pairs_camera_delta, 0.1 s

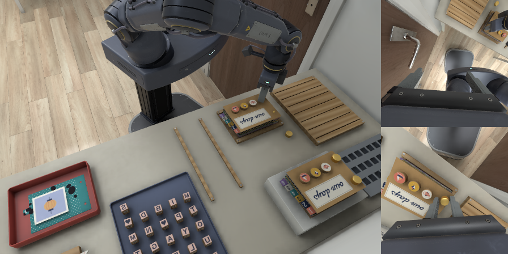R 244 -108 831, -1 59 81, 43 -73 53, 28. L 299 -526 774, -1 59 81, -70 57 -43, 110. Base. Camera 668, 1 -59 -81

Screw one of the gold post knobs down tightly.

R: position x=+0 y=+0 z=+1 rotation rx=-0.1 ry=+6.8 rz=+9.4 grip=-13 | L: position x=+0 y=+0 z=+0 rotation rx=+0.0 ry=+0.0 rz=+0.0 | base forward=+0 left=+0 turn_left=+0.0
